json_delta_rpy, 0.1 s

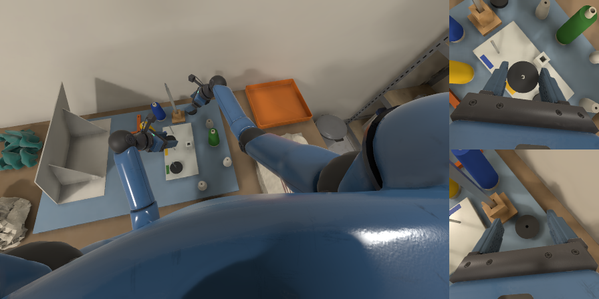R 705 0 86, 35 59 -73, 86 -52 0, 80. L 488 129 135, 36 -48 -80, -80 -60 0, 56. Base. Camera 79 0 792, 41 -12 -90, -27 -96 1

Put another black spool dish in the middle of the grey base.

{"left": {"position": {"x": 0.1, "y": -0.1, "z": -2.7}, "rotation": {"roll": 0.0, "pitch": 0.0, "yaw": 0.3}, "grip": 0.55}}
